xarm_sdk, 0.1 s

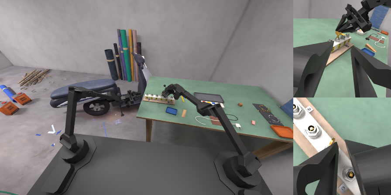R 653 -71 897, 51 37 -78, 80 -54 27, 11. L 539 144 947, 45 -89 -5, -89 -45 0, 26. Camera -124 9 1514, 74 8 -66, 11 -99 0
right.set_servo_cartesian([652.5, -71.0, 897.3, 161.0, -34.8, 67.2])
right.set_gripper_position(144)
left.set_servo_cartesian([539.2, 143.5, 947.2, -177.2, -86.9, -66.2])
left.set_gripper_position(339)

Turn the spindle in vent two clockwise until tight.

right.set_servo_cartesian([653.2, -71.7, 897.3, 158.8, -33.7, 70.9])
right.set_gripper_position(147)
left.set_servo_cartesian([539.0, 143.7, 947.2, -177.1, -86.9, -66.3])
